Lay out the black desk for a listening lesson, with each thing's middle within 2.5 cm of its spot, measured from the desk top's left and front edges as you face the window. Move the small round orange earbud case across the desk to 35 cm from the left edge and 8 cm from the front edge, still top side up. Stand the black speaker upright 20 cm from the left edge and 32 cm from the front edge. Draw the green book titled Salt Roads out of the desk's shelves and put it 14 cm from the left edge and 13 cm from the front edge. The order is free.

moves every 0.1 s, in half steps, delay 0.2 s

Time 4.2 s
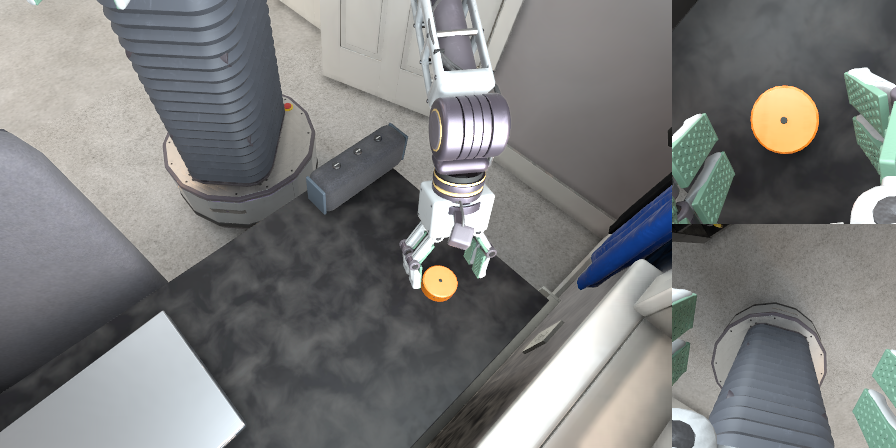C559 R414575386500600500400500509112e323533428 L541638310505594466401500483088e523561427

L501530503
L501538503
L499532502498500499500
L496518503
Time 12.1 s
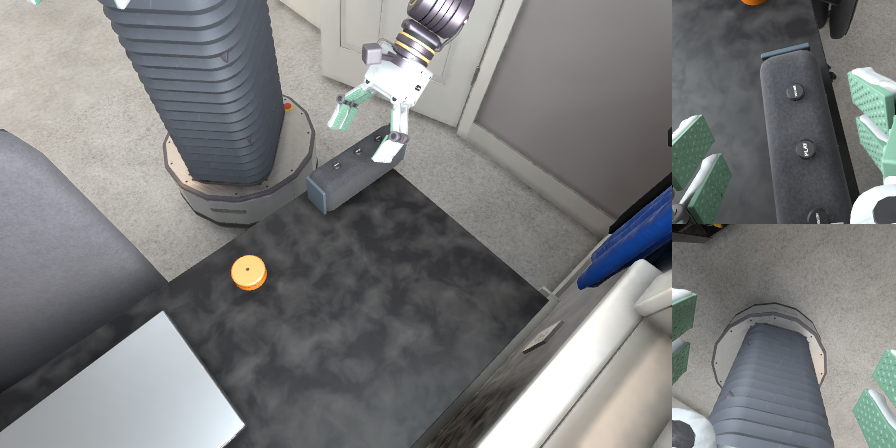C559 R414575386501600500400501509112e322533427 L511623364450573454432500573092e556570490

hold
hold
L496514505
L495534506500502500500
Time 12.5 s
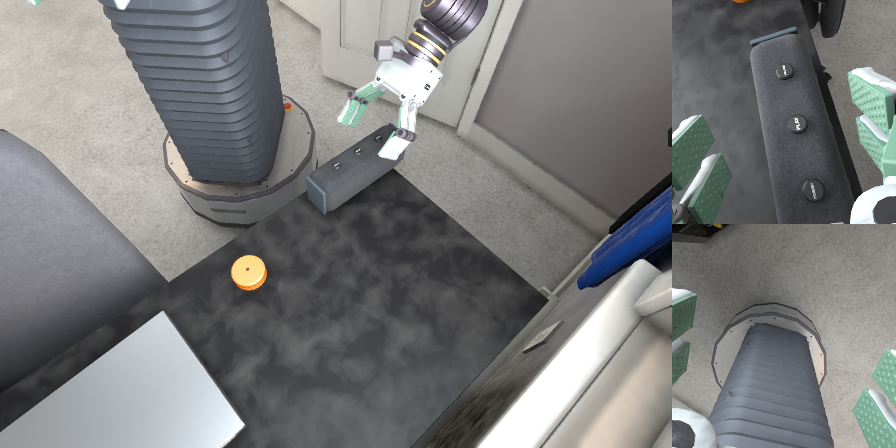C559 R414575386501600500400500509112e323533427 L514625366447572455436500576091e556571492

L494548504
L496548503
L496544503
L498534504
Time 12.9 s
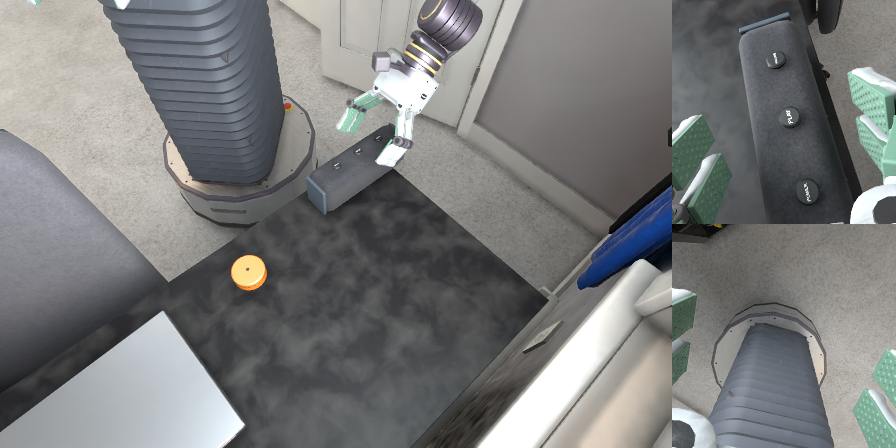C559 R414575386500600500400500509112e323533427 L513631367447572456436500577091e556570491

L499518502
hold
hold
L496494503500500500460
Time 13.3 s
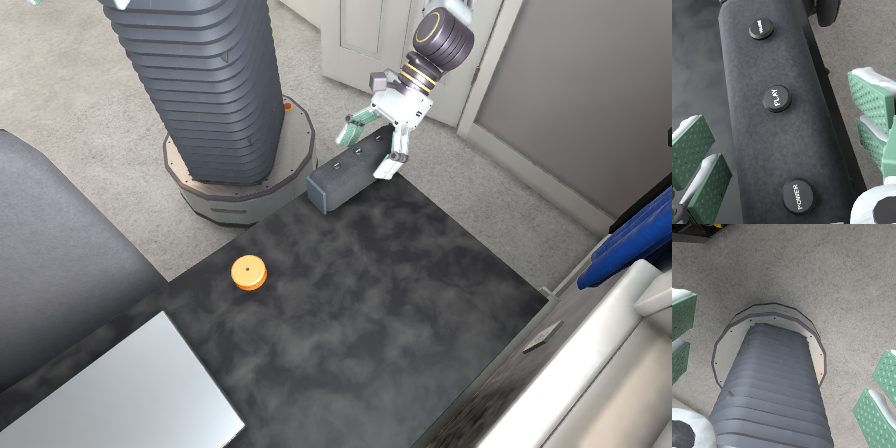C559 R414575386500600500400500509112e323533427 L513639367447572456436500577092e556570489

L496494503500500500460
L496496503500500500460
L499496502
hold
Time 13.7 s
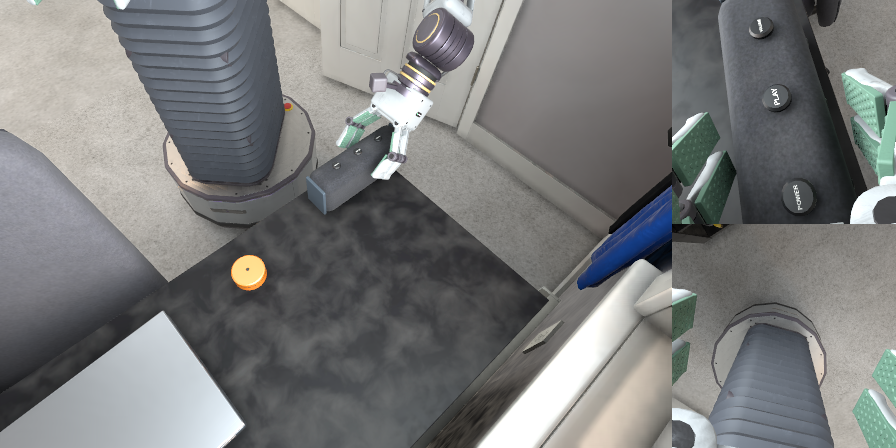C559 R414575386501600500400500509112e323533427 L513639367447572456436500577078e556570489

hold
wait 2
L502478490
L506460474500496500500
L512456442500490500500
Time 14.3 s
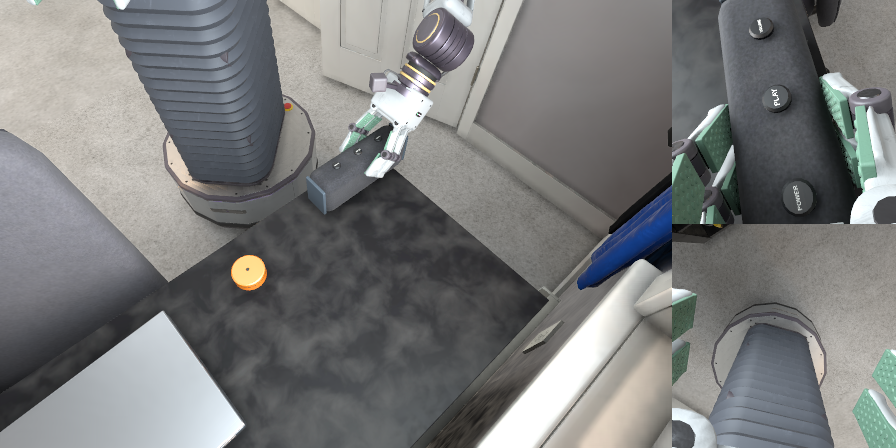C559 R414575386501600500400500509112e323533427 L513639367446572456436500577060e556570489

L518468418500484500500
L521480404497480501500
L525486399497478501500
L525490399498478499500
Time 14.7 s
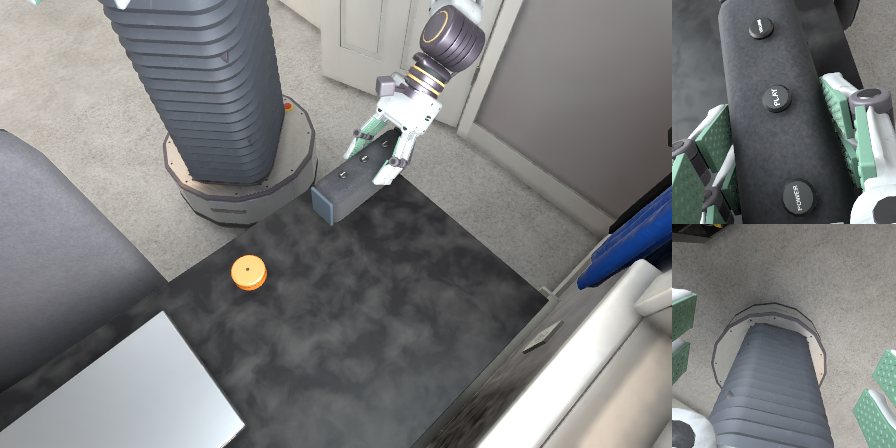C559 R414575386500600500400500509112e322533427 L516634356449573454432499573060e555566480

L525490399498478499500
L525490399498478499500
L525490399498478499500
L525490399498478499500
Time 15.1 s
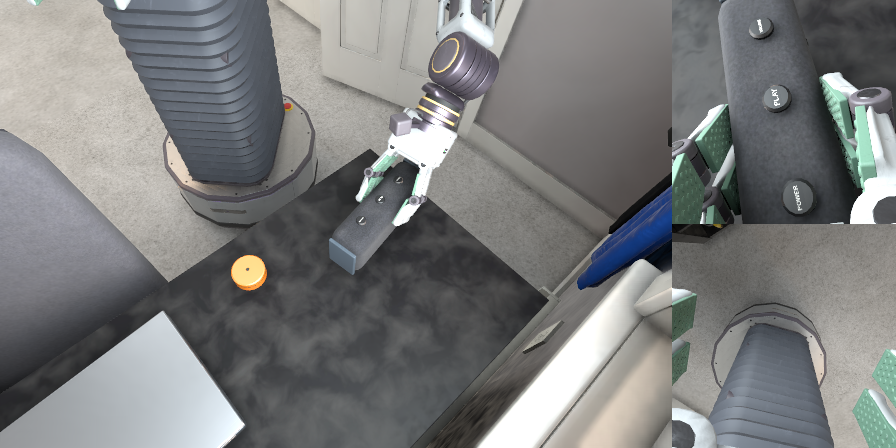C559 R414575386500600500400500509112e322533427 L520633337456572447423499564060e550562463

L524490401496478498500
L524490412496480498500
L520490423498482499500
L520498434498484499500
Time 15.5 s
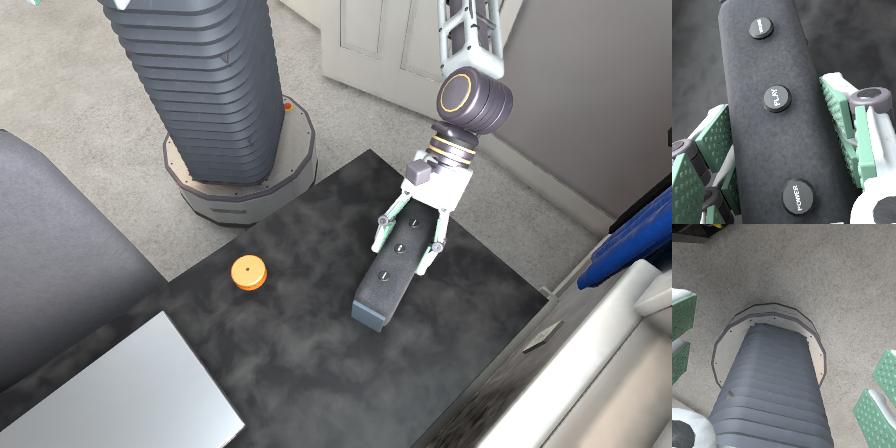C559 R414575386500600500400500509112e322533427 L526633315464573441414499551060e540563445

L513510449
L508520468496494500500
L503520488
L504512500498498499500e479532488
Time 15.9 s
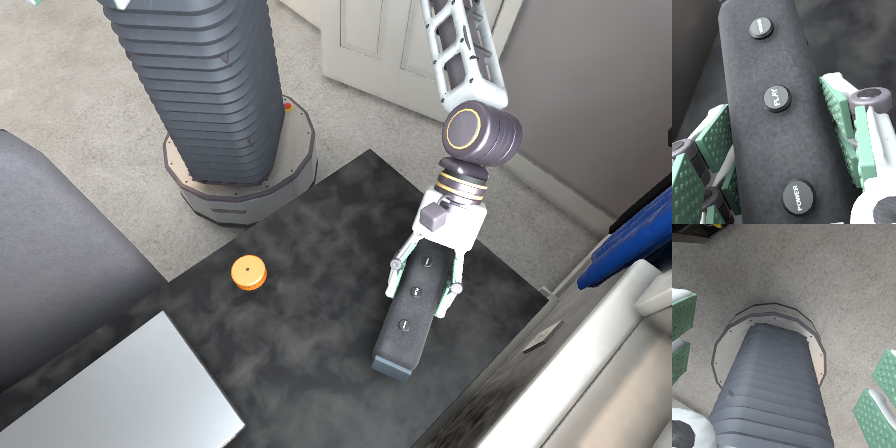C559 R414575386500600500400500509112e322533428 L530635298471573438409500541060e527568431

hold
hold
hold
hold
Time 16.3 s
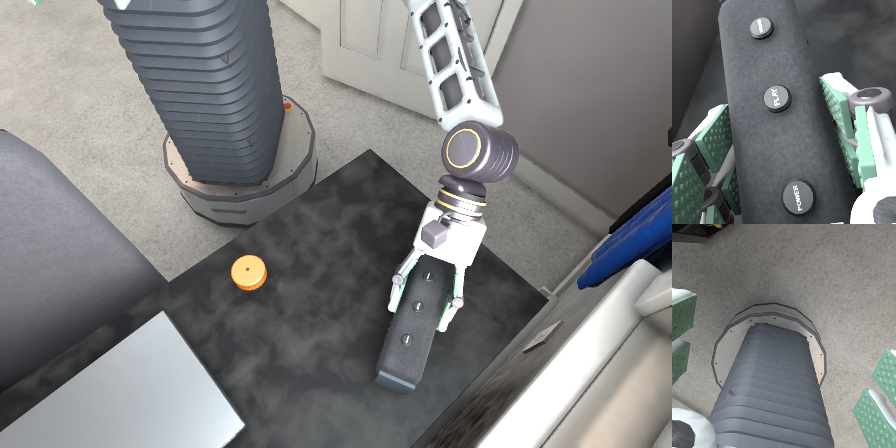C559 R414575386500600500400500509112e322534428 L531639296472572437408500540060e524573428

hold
L495492506
hold
L495490506
L497490507
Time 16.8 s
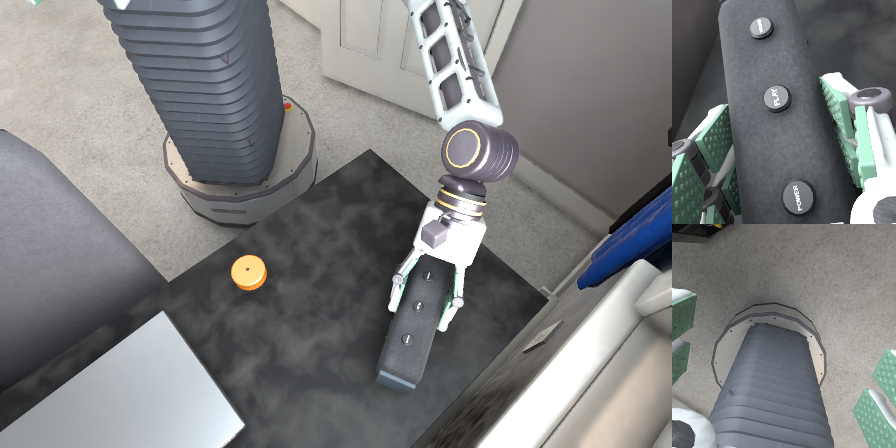C559 R414575386500600500400500509112e322533428 L531639296473572436408500540060e524573429

hold
hold
L497494505500500500528
hold
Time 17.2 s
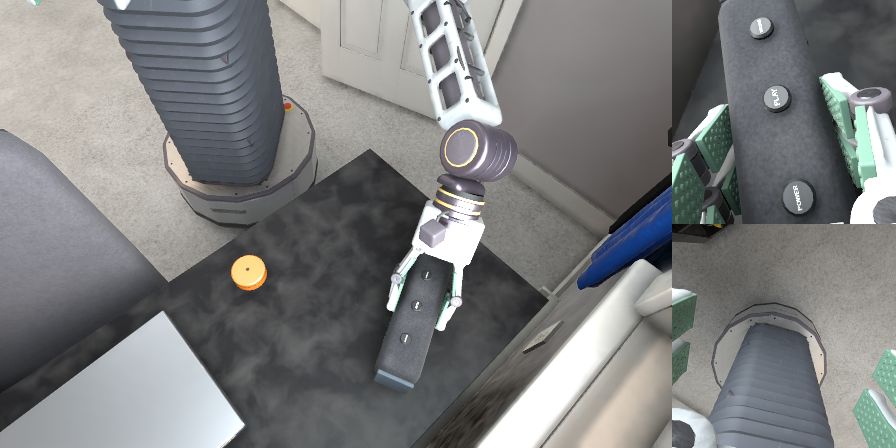C559 R414575386500600500400500509112e322534428 L531639296472572437408500540060e525572429

hold
hold
hold
hold
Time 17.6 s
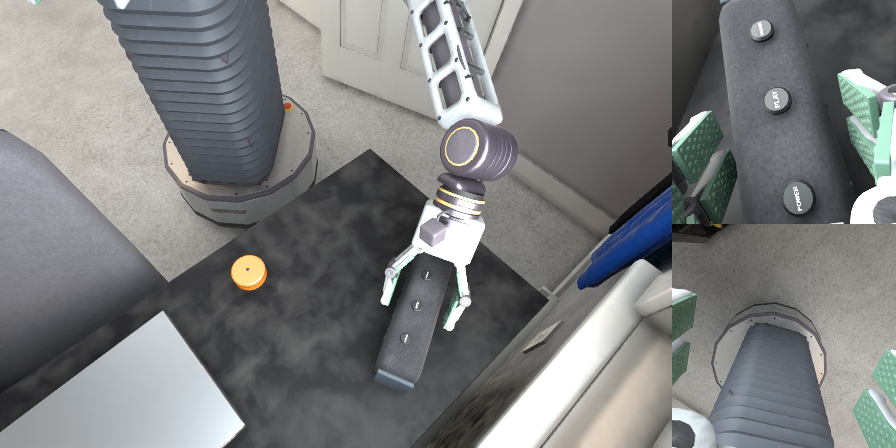C559 R414575386501600500400501509112e322533428 L531639296472572437408500540088e524572429

L497492505
L500472513
L507446523
L511416534
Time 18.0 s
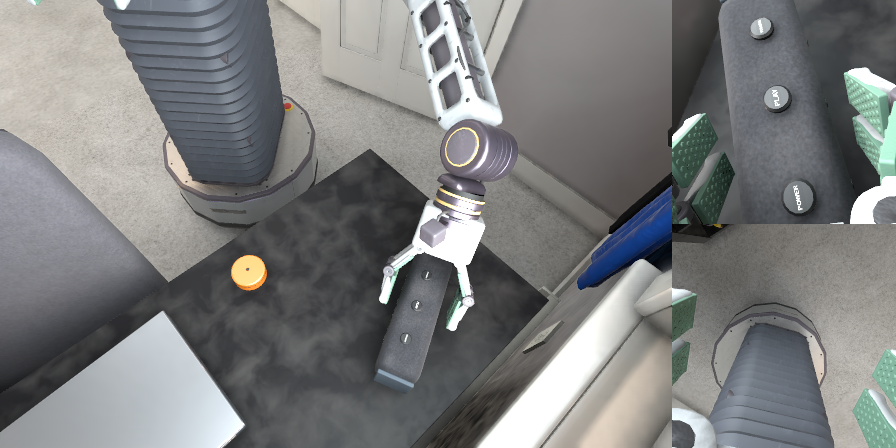C559 R414575386500600500400500509112e323534428 L531639296472572437408500540088e524573429

L509402542500498500500
L495426544498492499500e544456552
L477464544498486499500e538464551
L464490540497484501500e529472542
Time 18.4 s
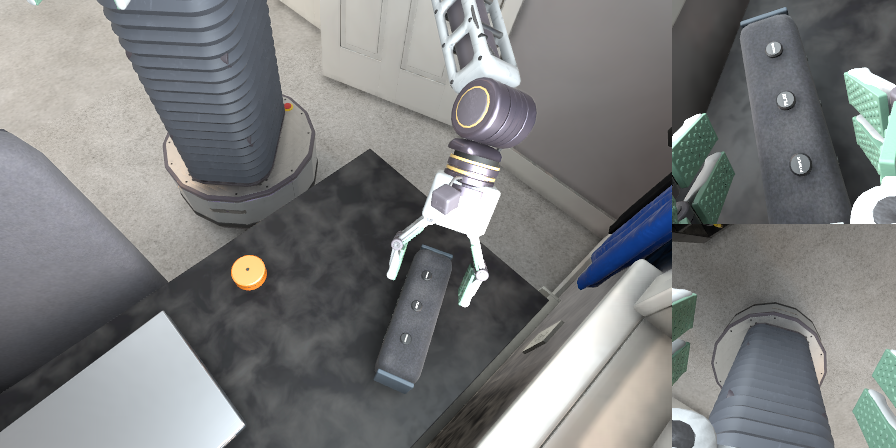C559 R414575386500600500400500509112e323534428 L533628300473572436408500540088e534564437

L464496540496484500460
L464498539496484500460
L465504537496484498460
L465506532496484498460
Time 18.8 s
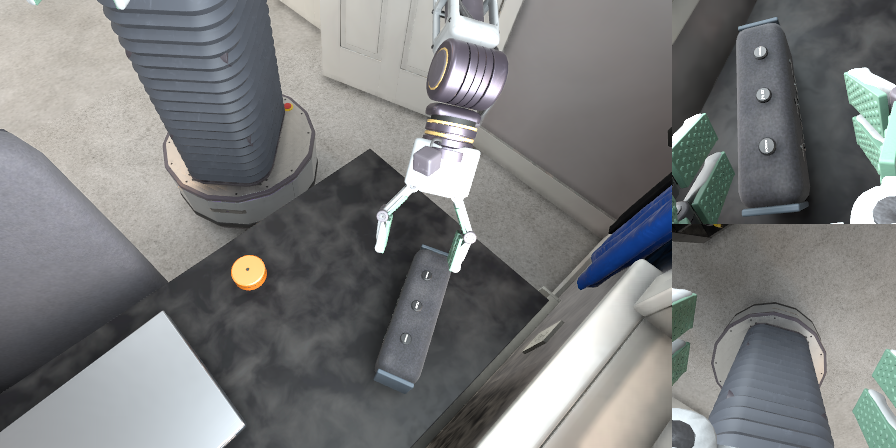C559 R414575386501600500400500509112e322533427 L527621310481570432404501529087e542557448

L463508531497484501475
L462508533497484501500e503488508
L464508534496482500500e503490508
L464506534496482500500e505502509
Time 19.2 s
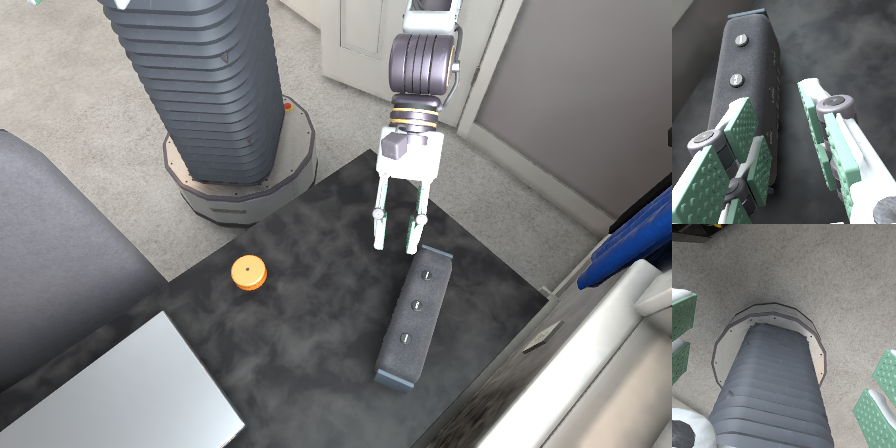C559 R414575386500600500400500509112e323533427 L520623316489569428402503517032e545555454

L464508534496482500500e506514507
L464510534496484498500e504522502
L460512539496482498500e504524502
L447514548494476499500e503530499
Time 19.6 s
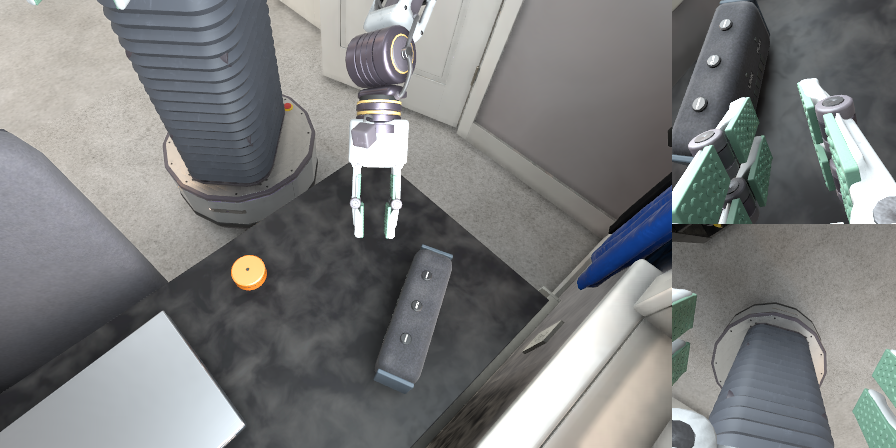C559 R414575386501600500400500509112e323533427 L513625323498566425400503505032e547555457

L437516559492470498500e498532490
L429518566492464498500e489522475
L421520571491462500500e476508456
L415522573489460499500
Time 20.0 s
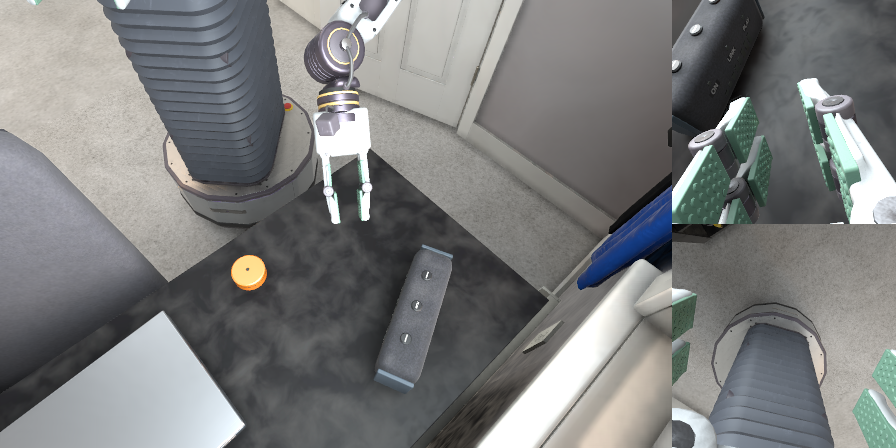C559 R414575386500600500400500509112e323533427 L505628331509564424400504491032e548561458

L416526576490460498500
L416528576490460498500
L419536575488462497500
L426556565487466494500e412534404
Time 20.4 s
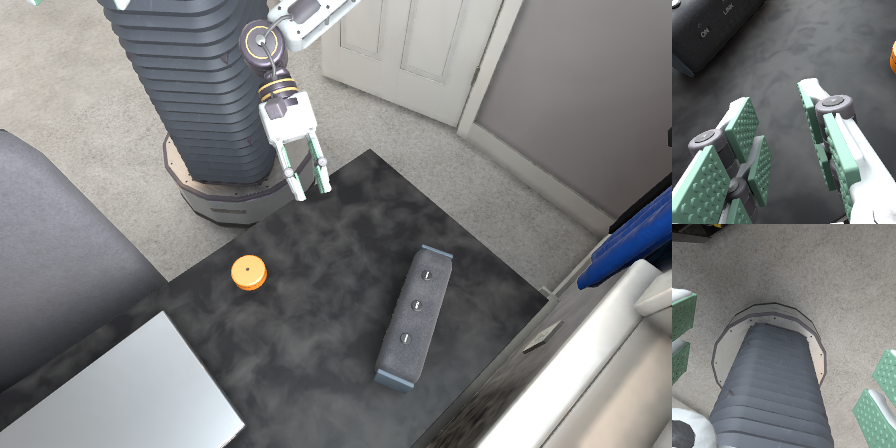C559 R414575386500600500400500509112e323534428 L489633346530559425407503464032e542563448

L437578550485470491500e405550409
L453596529482480487500e405564425
L470608512481490484500e414572444
L482610500479496484500e419576460
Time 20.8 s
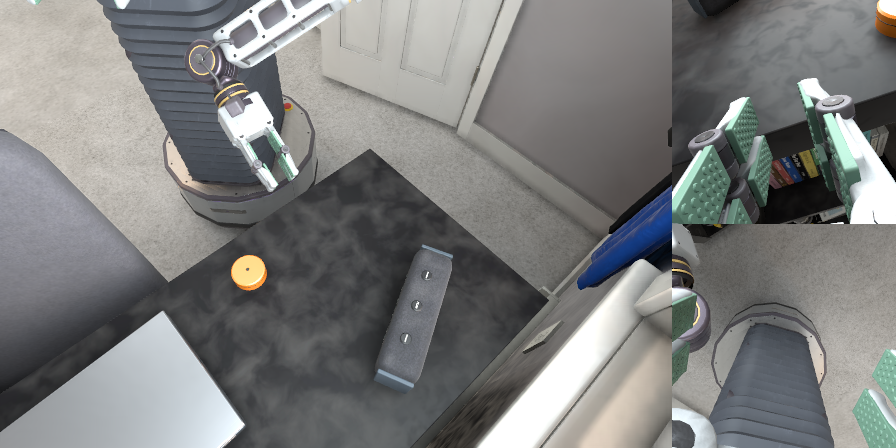C559 R414575386500600500400500509112e323533427 L472645361553549431420501440032e526570430

L489612495479500484500e420586474
L493610490481502484500e422586483
L499606484481502484500e424584493
L517586464486502487500e449580509
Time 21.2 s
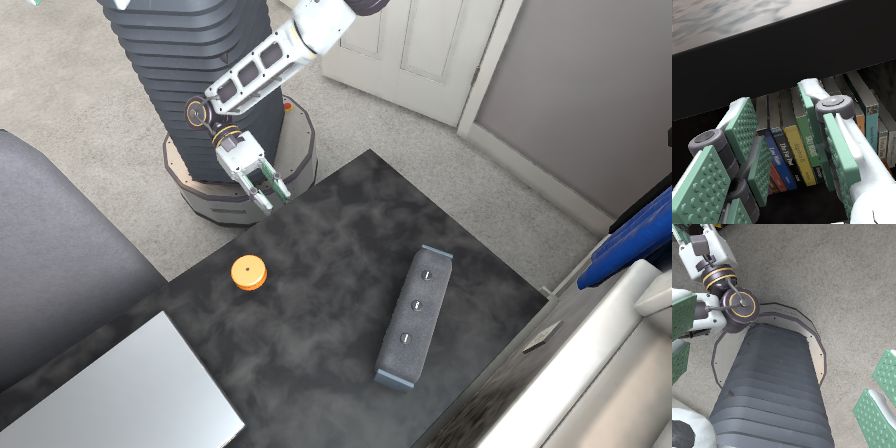C559 R414575386500600500400500509112e323533427 L468668361561532428423500436032e509586421

L540562443491500491500e479564521
L551532438495500496500e504542524
L546514449e510520516
L530500468
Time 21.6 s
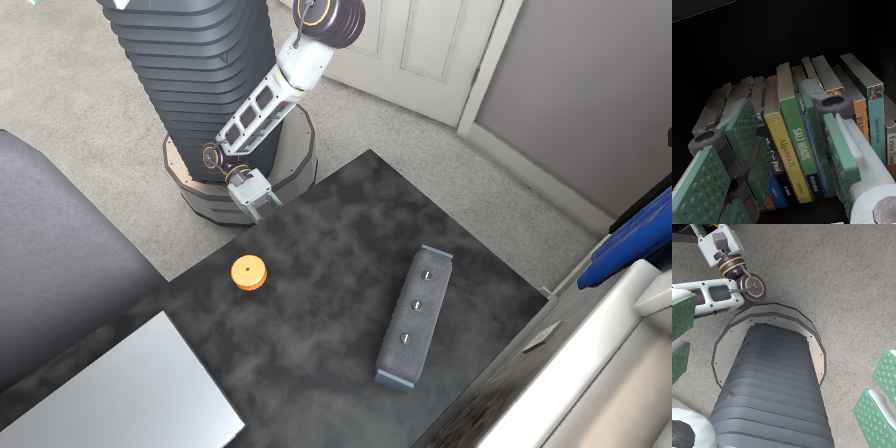C559 R414575386501600500400501509112e323533427 L471687354563518425423500436032e498602422

hold
hold
L500494500
hold
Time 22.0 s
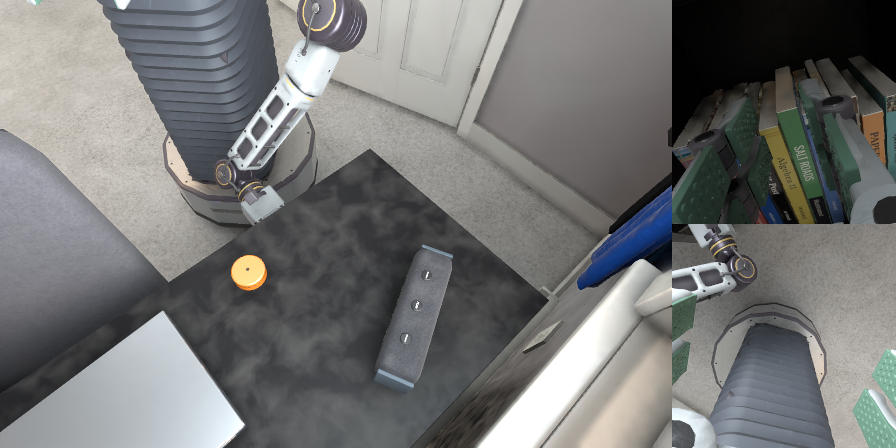C559 R414575386500600500400500509112e323533427 L477690347563517424423500436032e499605424

hold
hold
L503498499
hold
hold
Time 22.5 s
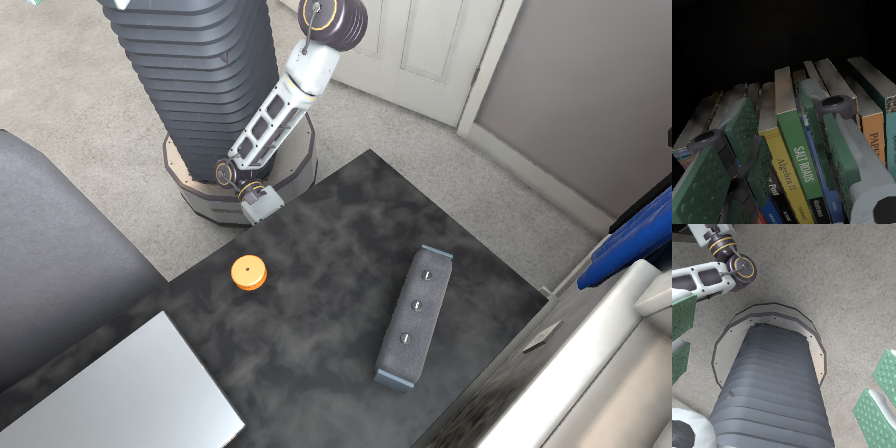C559 R414575386500600500400500509112e323533427 L477690347563518424423500436032e500604424

hold
L514496484
L529498467
L541498455
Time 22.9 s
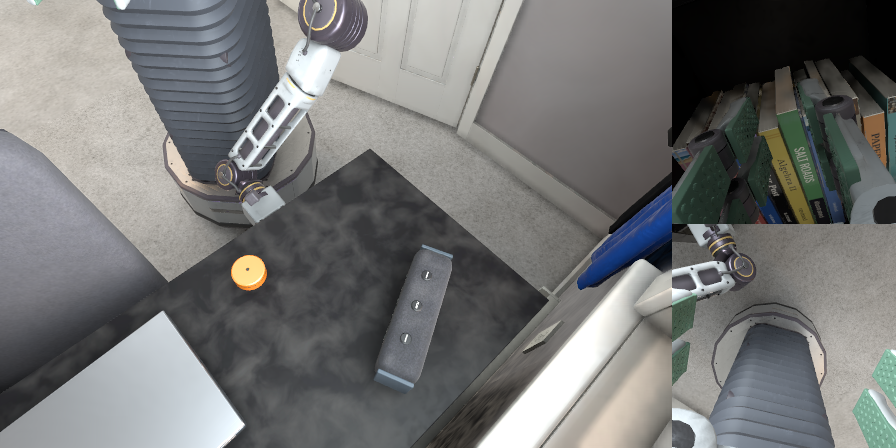C559 R414575386500600500400500509112e323533427 L477690347563517424423500436032e500604424

L543500451
L546498449
L544498448e489500495
L544498448e486502496
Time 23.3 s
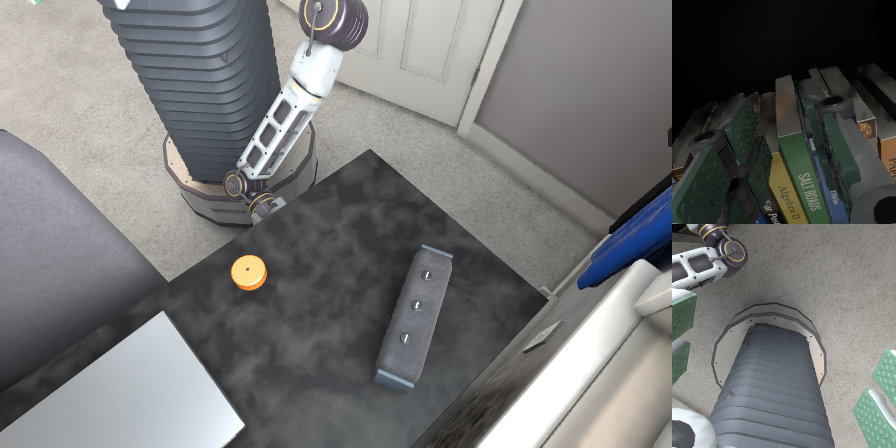C559 R414575386500600500400500509112e323533427 L485691338563517424423500436032e500605424

L542496447e482506496
L537498458e481508498
L526496468
L514496484
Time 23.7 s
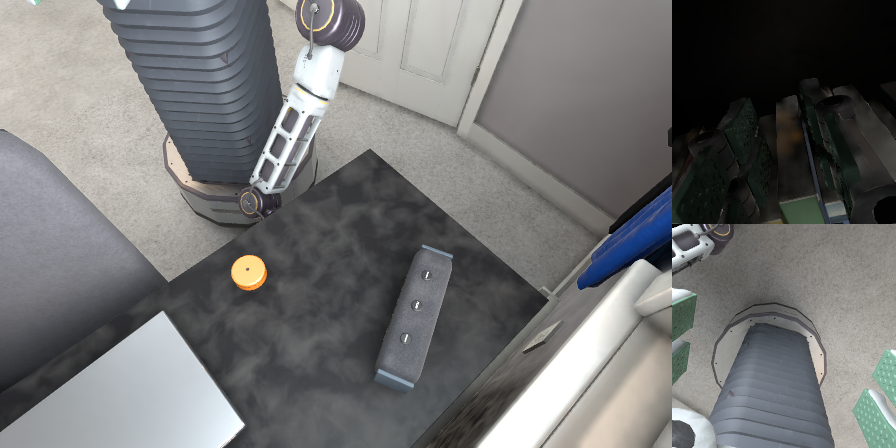C559 R414575386501600500400500509112e323533427 L495691326563517424423500436032e498605424

L504496495
L499496502
L499494502500500500468
hold
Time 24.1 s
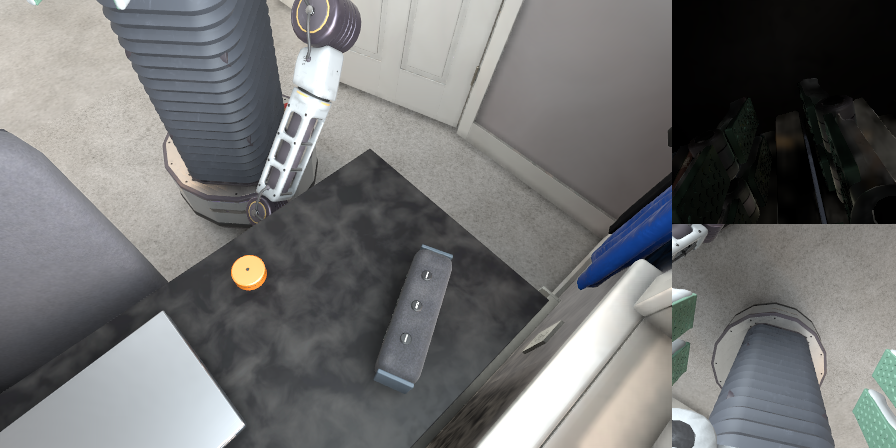C559 R414575386500600500400500509112e323533427 L498691322563517424423500436032e496605423

hold
hold
hold
hold
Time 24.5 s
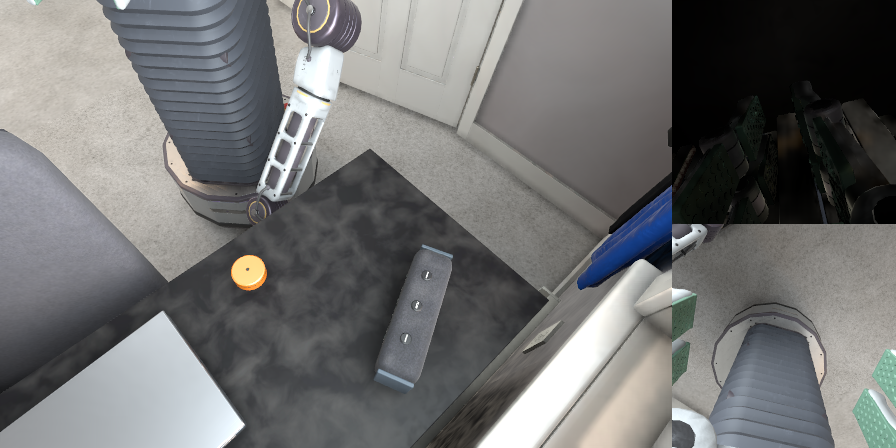C559 R414575386501600500400500509112e323533427 L498691322563518424423500436021e497605423

hold
hold
L496496503
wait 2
L485490517
L471486535
L454484556
L446486569
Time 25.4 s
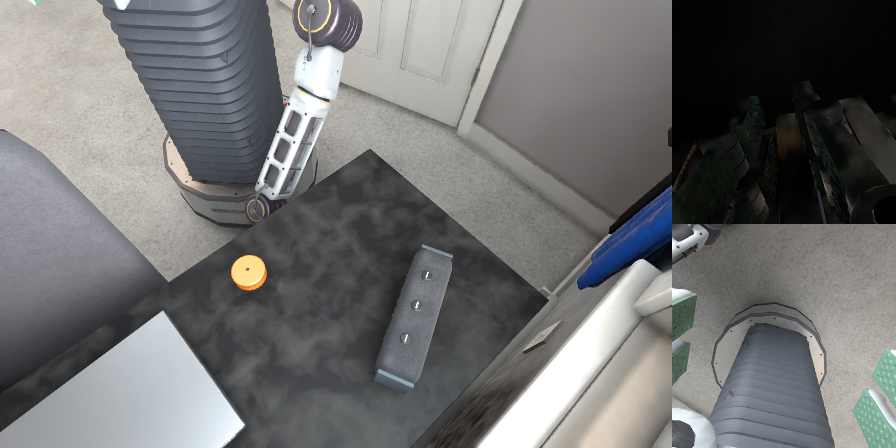C559 R414575386500600500400500509112e323533427 L497691323563517424423500436022e497605423

L436490576e502502501
L436490576e495502497
L432492579e490506498
L435492578e487512500
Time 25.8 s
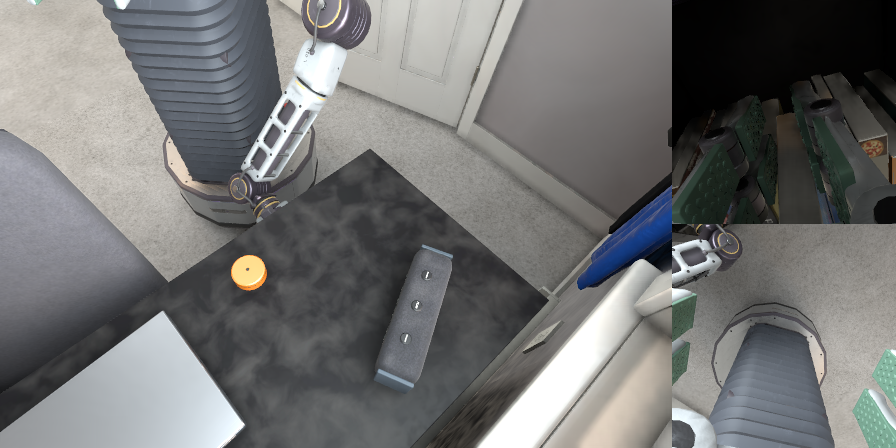C559 R414575386500600500400500509112e323533427 L485690338563518424423500436022e501603424

L434492580e484516501
L435490578e481516502
L435482578e482514500
L443466570e488504497
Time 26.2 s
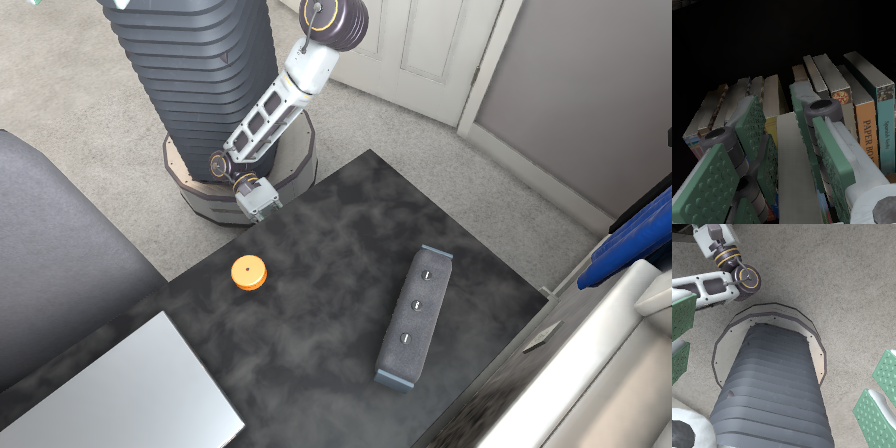C559 R414575386501600500400500509112e323533427 L473689352563518424423500436022e500604424

L465434552e511478492
L490404531e533456491
L507384514e545442493
L508386511e544444496
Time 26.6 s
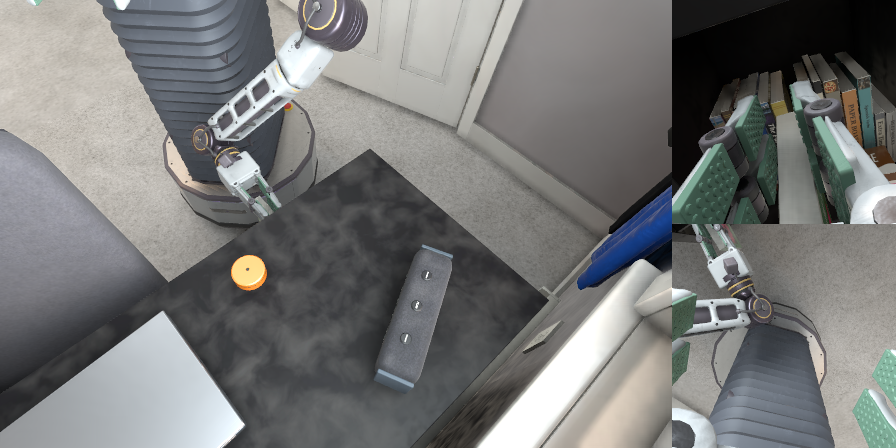C559 R414575386501600500400500509112e323533427 L462680367562519424423501437022e500604424

L506414505e529460498
L505444504e515478500
L503464504e507486499
L502464501e507484499
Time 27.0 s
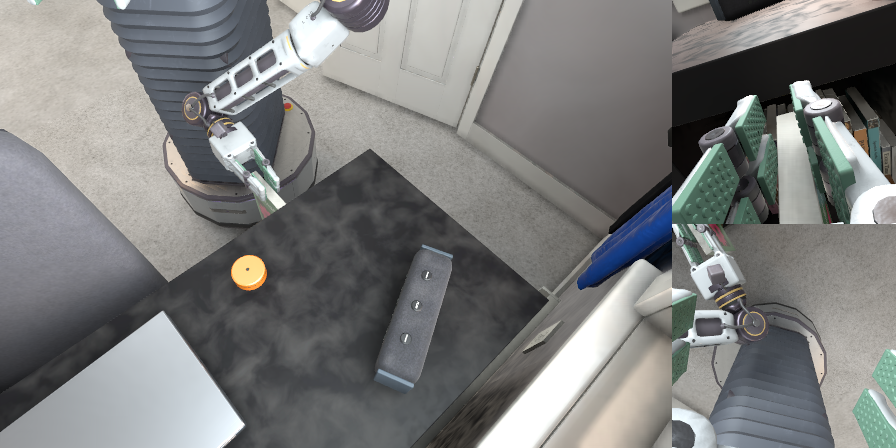C559 R414575386501600500400500509112e323533427 L464661369563519424423501436022e509593423

L503466504e507482499
L500466504e503472493
L496468503e482452476
L499462502e468426465
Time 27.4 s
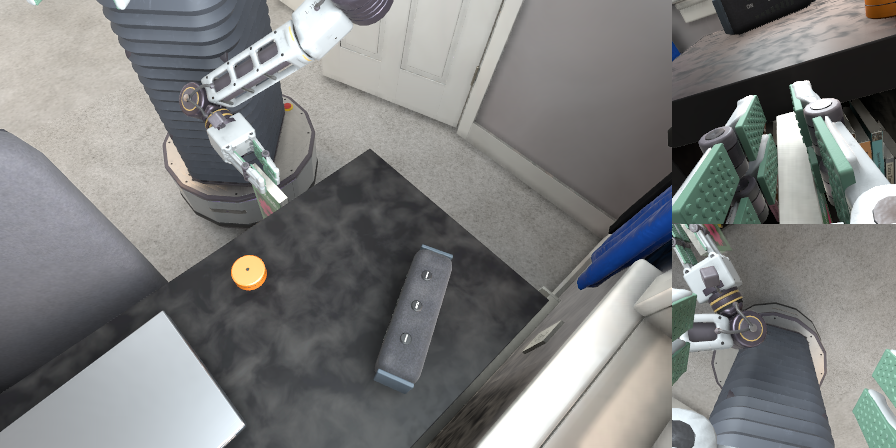C559 R414575386501600500400500509112e323533427 L464656369563518424423500436022e511589423

L505438504e477400469
L509418509e489396482
Re503508499 L508402511e498398495
L508392511e506400505
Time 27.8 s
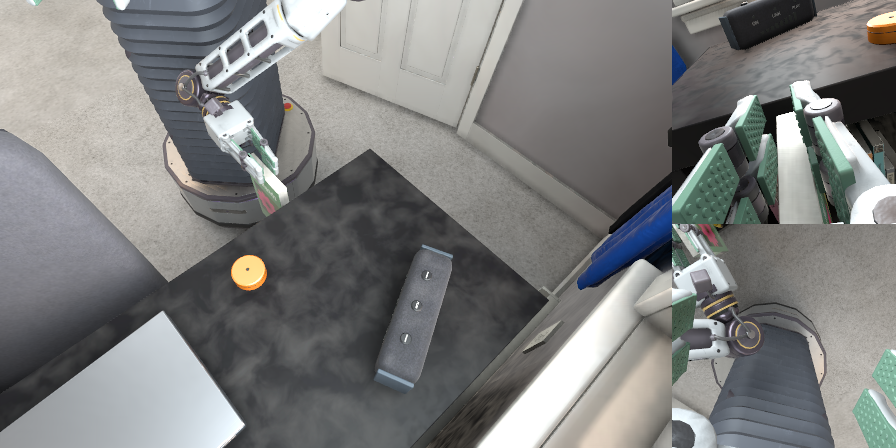C559 R414575385500600500400500509112e323533427 L465648369562518424423501437022e507575418

L508380511e517404517
L510382511e528414526
L510382511e530426534
L508380511e535432538
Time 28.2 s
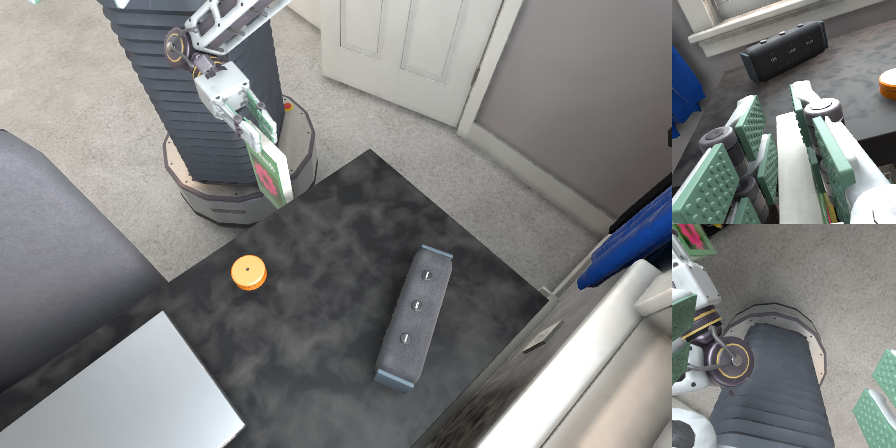C559 R414575386500600500400500509112e323533427 L467625372563518424423501436022e510554419

L508382511e537442544
L512382508e542450548
L528398493e548462553
L551424466e551474557
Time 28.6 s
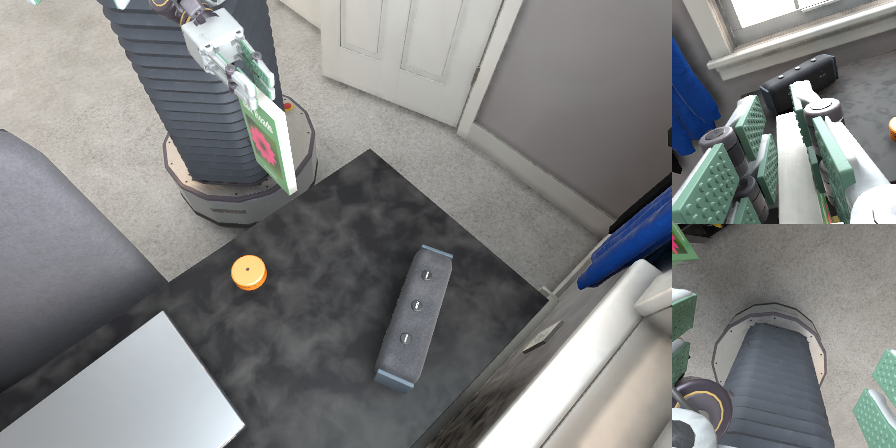C559 R414575386501600500400500509112e323533427 L469601373563518424423501436022e517539428

L573458443e559508554
R499498502 L580482432e567550547
L585496427e565574541
L585498427e555576539
